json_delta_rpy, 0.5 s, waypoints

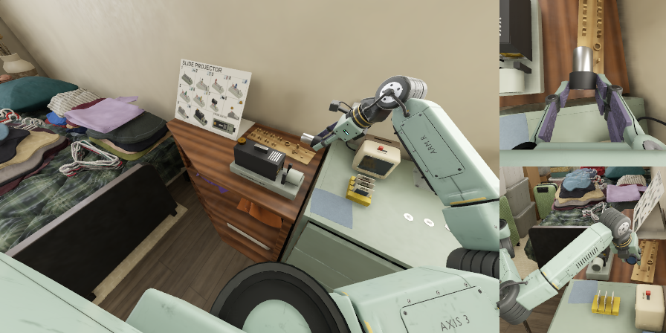R 762 -50 954, 26 45 -86, 95 -28 14, 44. Camera 231 28 1321, 65 24 -72, 34 -94 0

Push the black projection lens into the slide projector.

{"arm": {"position": {"x": -153.6, "y": -57.2, "z": -54.4}, "rotation": {"roll": -0.1, "pitch": 0.6, "yaw": 4.9}, "grip": 0.29}}
